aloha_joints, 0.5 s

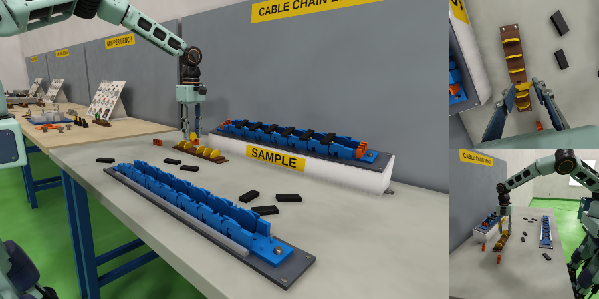R joints -34 61 -46 74 45 62 67, 634 95 83, 1 0 -100, -99 -10 -1, 45. Torso joints 426. Base. Camera 39 -666 282, 69 68 -26, 70 -71 2
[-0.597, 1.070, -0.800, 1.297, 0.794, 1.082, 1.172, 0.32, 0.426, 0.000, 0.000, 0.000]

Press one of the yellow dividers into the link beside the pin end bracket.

[-0.641, 0.806, -0.738, 1.764, 0.705, 0.851, 0.506, 0.26, 0.426, 0.000, 0.000, 0.000]
